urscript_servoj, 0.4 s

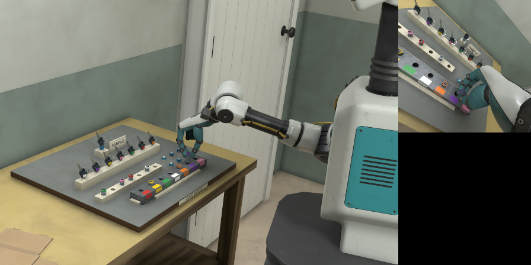R joints 7 50 106 37 -72 26, 478 -466 83, -1 0 -100, 98 -22 -1, 6, tips 15 35 124, 24 56 125, 7 57 125, -10 41 59, -22 40 54. Torso joints 342. Base. Camera 79 1024 773, 23 -90 -38, -96 -28 9
servoj([0.1278, 0.8790, 1.8491, 0.6391, -1.2532, 0.4466])
rq_move(238)
set_thumb([0.015, 0.035, 0.124])
set_index([0.024, 0.056, 0.125])
set_middle([0.007, 0.057, 0.125])
set_ring([-0.010, 0.041, 0.059])
set_little([-0.022, 0.040, 0.054])
set_torso([0.342])
set_base([0.000, 0.000, 0.0000])

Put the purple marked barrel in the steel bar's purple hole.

servoj([0.1220, 0.8428, 1.8222, 0.6108, -1.2315, 0.4232])
rq_move(255)
set_thumb([0.016, 0.040, 0.123])
set_index([0.023, 0.053, 0.124])
set_middle([0.006, 0.055, 0.124])
set_little([-0.021, 0.040, 0.054])
